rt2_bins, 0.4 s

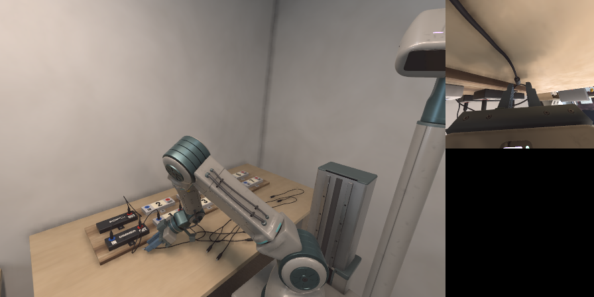R 259 -497 27, 64 -41 -65, 53 85 -1, 26. Base. Camera 504 187 646, -63 -72 -30, -76 65 4

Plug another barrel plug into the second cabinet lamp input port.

0 130 130 124 128 128 129 207 128 128 128
